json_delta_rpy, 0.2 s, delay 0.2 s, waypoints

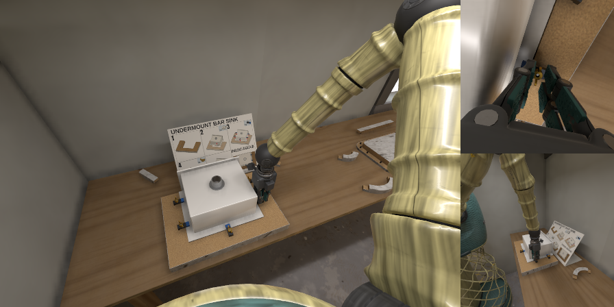R 569 -315 924, 0 0 -100, 11 -99 0, 17. Base. Head -19 41. Camera 130 -28 1609, 71 -24 -66, -32 -95 0

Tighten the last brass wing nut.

{"arm": {"position": {"x": 0.0, "y": 0.0, "z": -2.0}, "rotation": {"roll": 0.1, "pitch": -0.1, "yaw": -0.3}}, "base": {"forward": -0.1, "left": 0.0, "turn_left": -0.1}, "head": {"pan": 0.5, "tilt": 0.5}}
